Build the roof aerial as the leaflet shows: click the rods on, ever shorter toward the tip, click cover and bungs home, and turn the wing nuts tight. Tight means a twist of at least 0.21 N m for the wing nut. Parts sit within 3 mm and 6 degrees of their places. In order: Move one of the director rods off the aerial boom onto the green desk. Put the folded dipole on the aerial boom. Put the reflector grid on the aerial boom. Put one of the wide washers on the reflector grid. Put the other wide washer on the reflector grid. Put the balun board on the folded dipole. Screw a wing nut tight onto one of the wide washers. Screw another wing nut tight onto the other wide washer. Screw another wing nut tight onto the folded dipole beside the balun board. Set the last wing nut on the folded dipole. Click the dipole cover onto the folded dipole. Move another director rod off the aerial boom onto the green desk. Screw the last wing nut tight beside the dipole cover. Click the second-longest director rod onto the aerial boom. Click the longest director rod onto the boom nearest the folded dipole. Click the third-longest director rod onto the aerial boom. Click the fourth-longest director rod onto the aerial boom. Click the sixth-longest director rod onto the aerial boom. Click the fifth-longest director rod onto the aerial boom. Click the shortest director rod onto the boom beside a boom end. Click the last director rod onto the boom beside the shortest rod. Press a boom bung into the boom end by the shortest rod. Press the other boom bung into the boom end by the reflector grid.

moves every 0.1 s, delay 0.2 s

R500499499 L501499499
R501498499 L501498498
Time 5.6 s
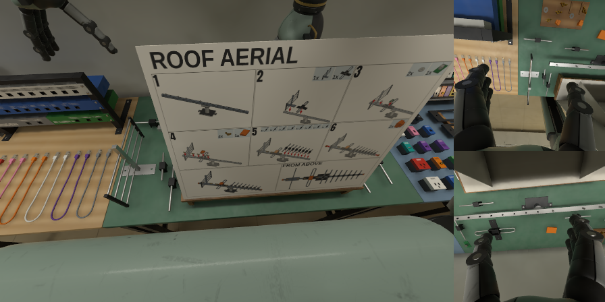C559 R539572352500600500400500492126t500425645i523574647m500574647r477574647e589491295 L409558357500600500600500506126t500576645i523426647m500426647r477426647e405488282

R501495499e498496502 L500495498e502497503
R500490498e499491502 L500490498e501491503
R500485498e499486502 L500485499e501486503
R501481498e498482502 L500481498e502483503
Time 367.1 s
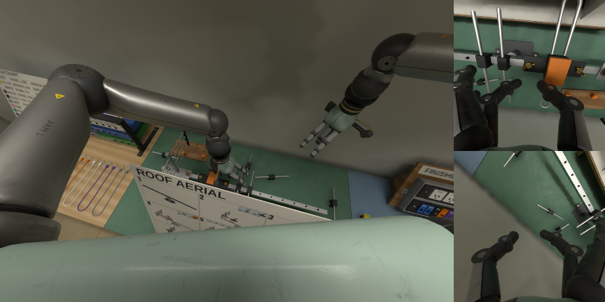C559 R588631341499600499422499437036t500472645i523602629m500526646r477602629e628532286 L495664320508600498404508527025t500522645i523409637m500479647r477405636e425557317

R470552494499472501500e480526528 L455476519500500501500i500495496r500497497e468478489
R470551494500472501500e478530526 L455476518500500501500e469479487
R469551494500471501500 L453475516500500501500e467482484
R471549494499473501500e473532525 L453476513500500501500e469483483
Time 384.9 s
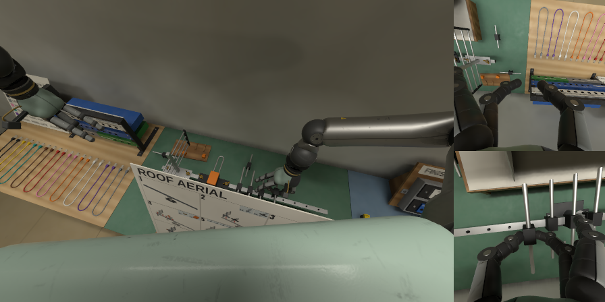C559 R549669303488598482405493529015t500483643i523579645m500516645r477587642e621564299 L373610336500600500404500527026t500523644i523398629m500479647r477398629e363527264

hold
hold
hold
hold
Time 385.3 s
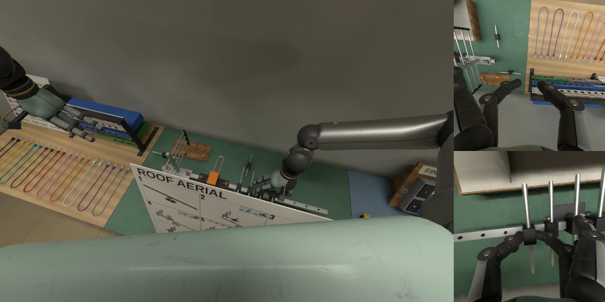C559 R548673303487598482405493529015t500483643i523579645m500516645r477587642e619567299 L373610336500600500404500527026t500523644i523398629m500479647r477398629e363527264

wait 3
R502500497
R502501495501501499500
R501503496
R500504498
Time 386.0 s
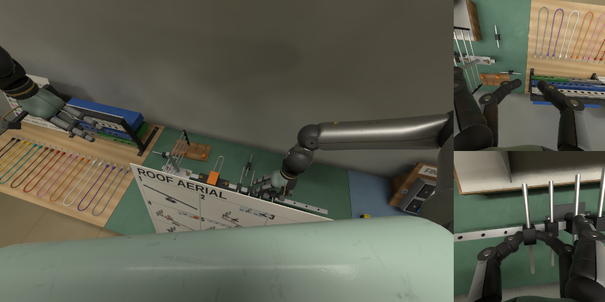C559 R549673302487598482405493529015t500483643i523579645m500516645r477587642e619567299 L373610336500600500404500527026t500523644i523398629m500479647r477398629e363527264

R501505499
R501505499
R501505499
R500504499
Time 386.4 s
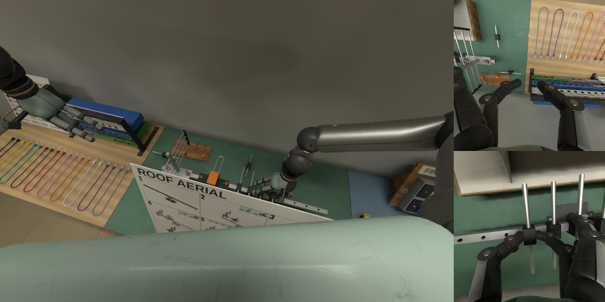C559 R549675302488598483405494530015t500483643i523579645m500516645r477587642e619568299 L373610336500600500404500527026t500523644i523398629m500479647r477398629e363527264

R501505499
R501507500
R501510501
R501512500
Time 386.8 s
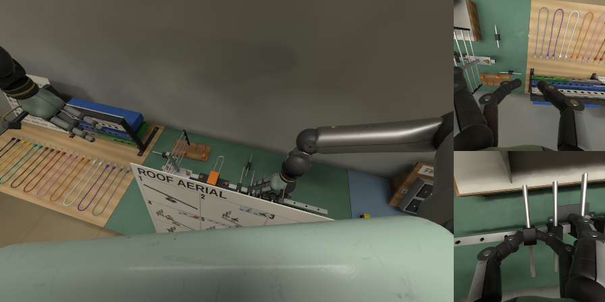C559 R549676302488598483405494529015t500483643i523579645m500516645r477587642e619569299 L373610336500600500404500527026t500523644i523398629m500479647r477398629e363527265

R501515500
R501511498
R501511497
hold
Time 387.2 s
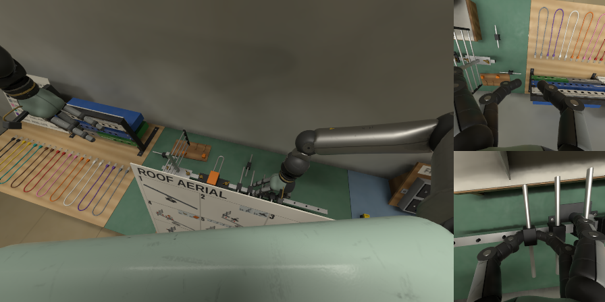C559 R549679302488598483405493530014t500484643i523579645m500516645r477587641e618570299 L373610337500600500404500527026t500523644i523398629m500479647r477398629e363527265

R500506497
R500502497
R500499497
R500497497
